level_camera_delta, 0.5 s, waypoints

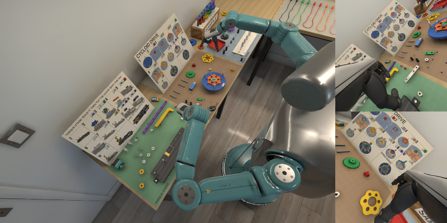R 169 817 910, 0 100 -1, -91 1 41, 65, tips 15 -8 124, 16 101 125, 6 44 74. L -13 792 392, 0 100 0, 62 0 -78, 22, tips 17 -21 107, 17 -72 108, 6 -43 75. Base. Camera 916, -11 87 47, 99 13 0

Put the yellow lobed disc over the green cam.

R500545501500501500499t501499500m499500500 L500500500500500500499t499500500i500500500m500500499 B500500500
